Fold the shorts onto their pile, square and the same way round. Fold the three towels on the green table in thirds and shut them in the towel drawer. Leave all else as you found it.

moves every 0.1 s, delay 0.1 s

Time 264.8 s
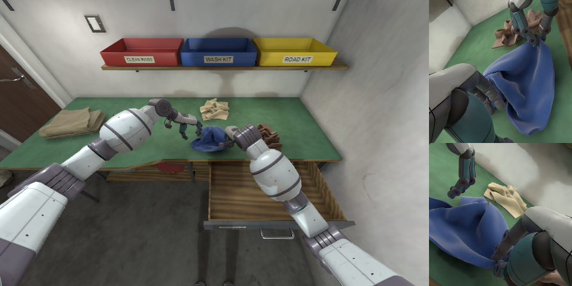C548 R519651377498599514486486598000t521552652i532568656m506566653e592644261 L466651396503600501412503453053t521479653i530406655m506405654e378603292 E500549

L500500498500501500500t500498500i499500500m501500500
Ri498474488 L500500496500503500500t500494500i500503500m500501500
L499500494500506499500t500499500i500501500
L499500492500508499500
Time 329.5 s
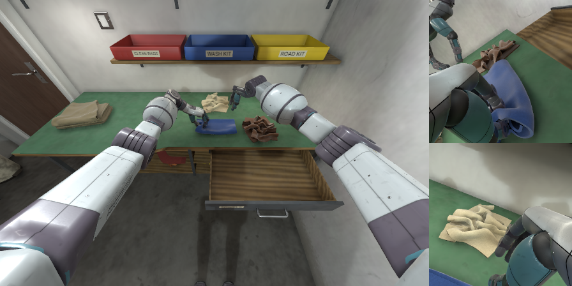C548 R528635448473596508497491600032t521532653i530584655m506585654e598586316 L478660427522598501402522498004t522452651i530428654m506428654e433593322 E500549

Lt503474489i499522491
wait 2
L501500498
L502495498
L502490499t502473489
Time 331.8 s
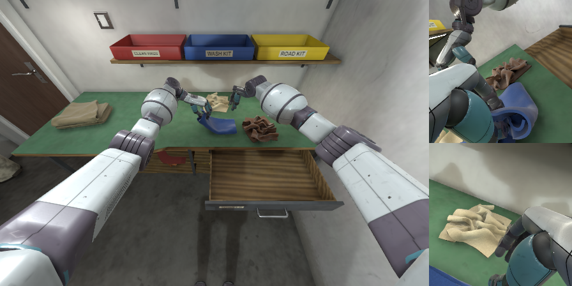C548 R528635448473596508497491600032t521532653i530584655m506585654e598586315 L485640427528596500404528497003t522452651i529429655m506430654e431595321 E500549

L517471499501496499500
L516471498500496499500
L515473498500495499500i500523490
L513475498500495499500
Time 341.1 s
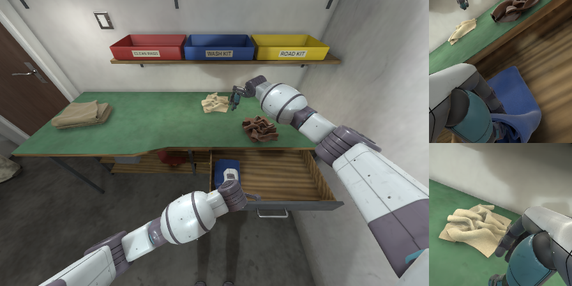C548 R528635448473596508497491600032t521532653i530584655m506585654e598586315 L519677329500600508500508400000t515452651i528432654m505430654e414649254 E500549

hold
hold
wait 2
L500502500501500500500
L500504500502500500500
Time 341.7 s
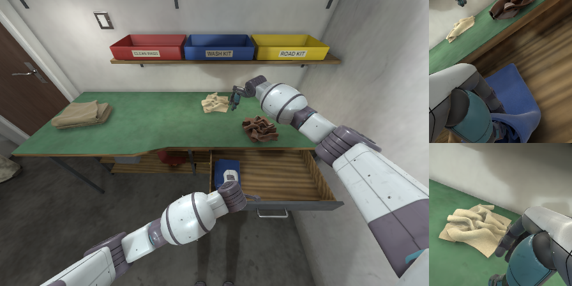C548 R528635448473596508497491600032t521532653i530584655m506585654e598586315 L519679328500600507500507400000t515452651i528432654m505430654e414650254 E500549

L499507500503500500500
L499508501504500499500
L500508502505500499500
L500506502505500500500
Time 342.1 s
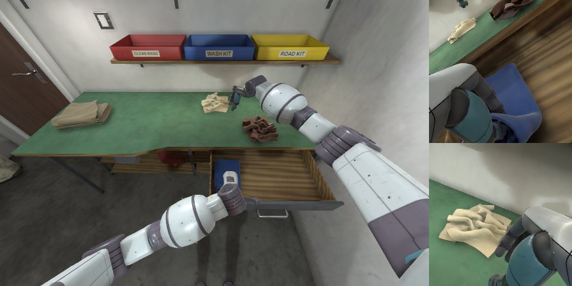C548 R528635448473596508497491600032t521532653i530584655m506585654e598586315 L519681329500599511500511401000t515452651i528432654m505430654e413650252 E500549

L500504503505500500500
L500504503505500500500
L500504504505500500500
L500504505505500500500
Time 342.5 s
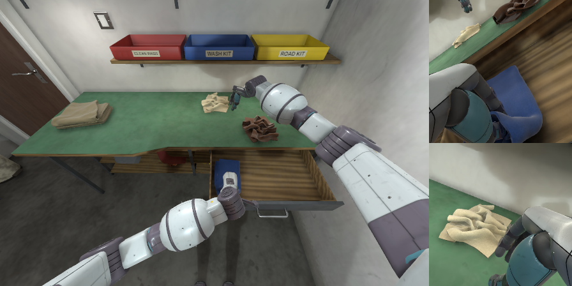C548 R528635448473596508497491600032t521532653i530584655m506585654e598586315 L519683330500598518500518402000t515451651i528432654m505430654e412650250 E500549

L500503507504500500500
L500502507504500500500e498499503
L500502508504500500500e498498503
L500502507504500500500e499499502
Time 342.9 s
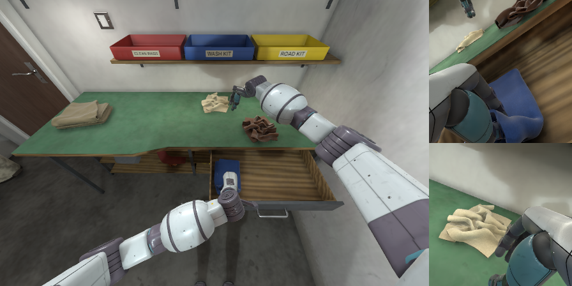C548 R528635448473596508497491600032t521532653i530584655m506585654e598586316 L519684333500597524500524403000t515451651i528432654m505430655e412650251 E500549

L500501506503500500500
L500501504502500500500
hold
L500501501501500499500
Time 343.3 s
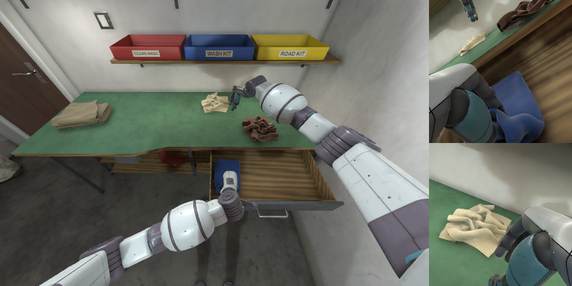C548 R528635448473596508497491600032t521532653i530584655m506585654e598586315 L519684336500596528500528404000t515451651i528432654m505430655e411650251 E500549

hold
hold
hold
L500496499499500500500
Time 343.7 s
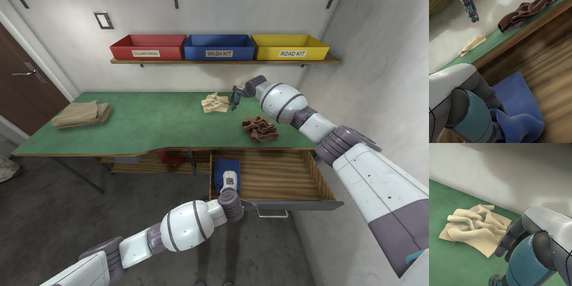C548 R528635448473596508497491600032t521532653i530584655m506585654e598586316 L519685336501596529500529404000t515451651i528432654m505430655e411650251 E500549

L500492498498500501500
L500488497497500501500
L500487495495500500500
L500489494495500500500
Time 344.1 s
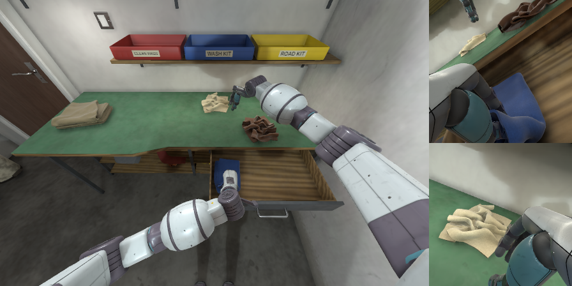C548 R528635448473596508497491600032t521532653i530584655m506585654e598586315 L519682335500596526500526404000t515451651i528432654m505430655e412650251 E500549

L500491493495500500500
L500494491494500500500e501499504
L500495491494500500500
L500498492494500500500
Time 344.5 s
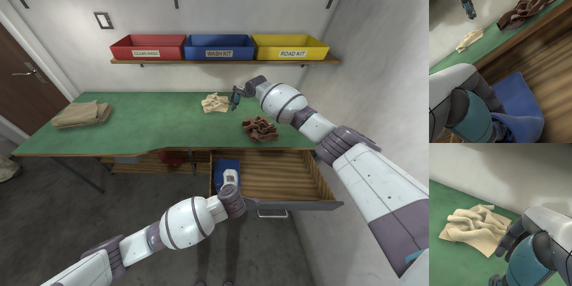C548 R528635448473596508497491600032t521532653i530584655m506585654e598586315 L519678331500598519500519402000t515452651i528432654m505430655e412650252 E500549

L500500492494500500500
L500502493495500500500
L500503495496500500500
L500504497497500501500
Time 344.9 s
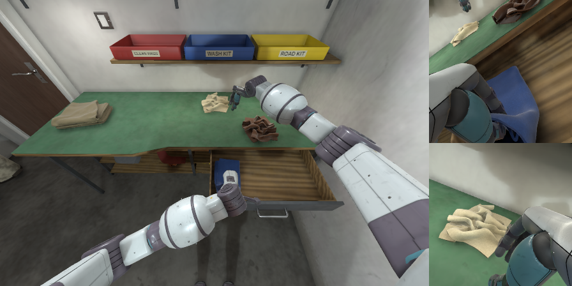C548 R528635448473596508497491600032t521532653i530584655m506585654e598586315 L519678327500599511500511401000t515452651i528432654m505430654e413650252 E500549

L500503498497500501500
L500502499
hold
hold
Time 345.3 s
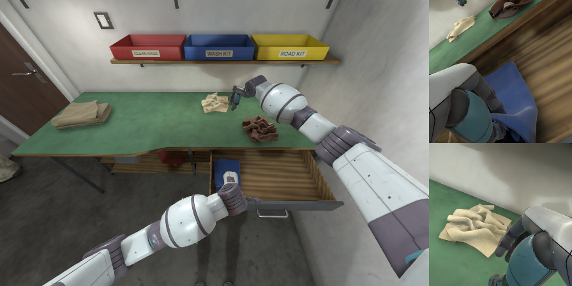C548 R528635448473596508497491600032t521532653i530584655m506585654e598586315 L519679326499600507500507400000t515452651i528432654m505430654e414650252 E500549

hold
L500500501t510471488i501521491
L500500503t508482493i501511495m501505497
L500500505t507502499i502495499m501494499
L500499505t506515501i501485500m501487500
L500499504t506517502i501483500m500487500
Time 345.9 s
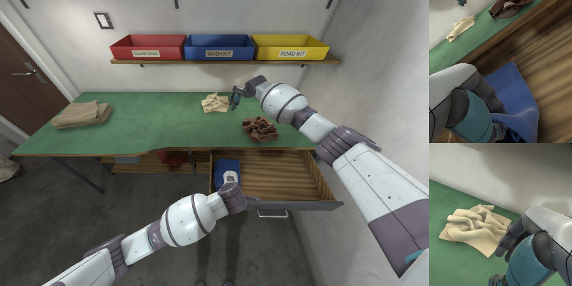C548 R528635448473596508497491600032t521532653i530584655m506585654e598586315 L519679327499600507500507400003t516452651i529431654m506428654e414650253 E500549

L500500504t504517502i500485501m500489501
L500500505t501507501i500494500m500496500
L500500504t500501500i500500501m500500501
L500500502t499498500i500503500m500501500
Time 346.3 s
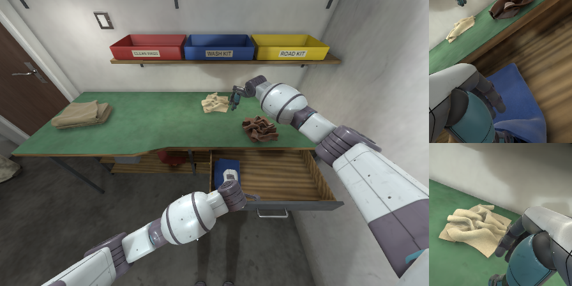C548 R528635448473596508497491600032t521532653i530584655m506585654e598586315 L519679329499600507500507400036t522470653i530413654m506414654e415650254 E500549

Lm500501500
hold
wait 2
L500493499500500499500
L500486498e498498504
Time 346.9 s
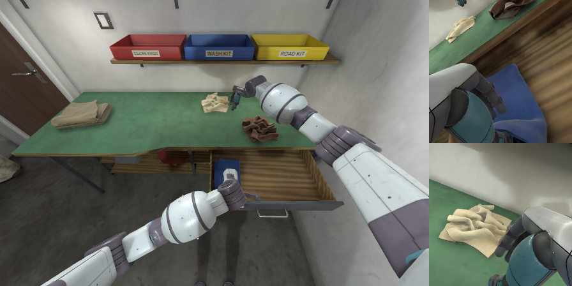C548 R528635448473596508497491600032t521532653i530584655m506585654e598586315 L519679330499600507500507400033t521469653i530416654m506416655e415650254 E500549

L499479496e499498506
L499475493e500498504
L499474489e501499502
L498474488500500500500e501499503
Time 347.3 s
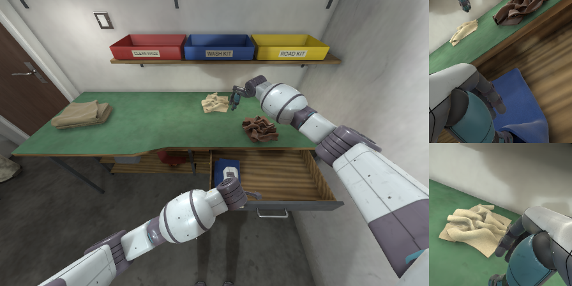C548 R528635448473596508497491600032t521532653i530584655m506585654e598586315 L519671328500600507500507400032t521469653i530416654m506416655e414649255 E500549

L496476493500502500500
L492477501500504500500
L487477506500505500500
L483478509499506500500
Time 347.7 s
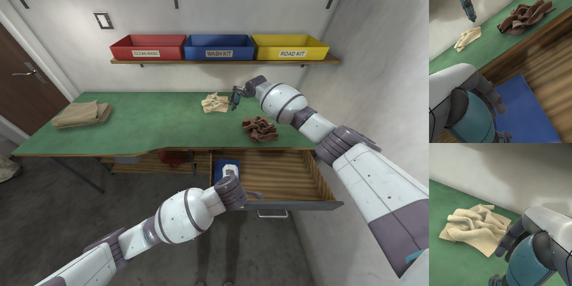C548 R528635448473596508497491600032t521532653i530584655m506585654e598586316 L517660325501600508497508400032t521469653i530416654m506416655e413648257 E500549

L480478511499506500500e479487513
L478480513500506501500e477485513
L478481514500506500500e477486510
L479483515500505500500e477486509
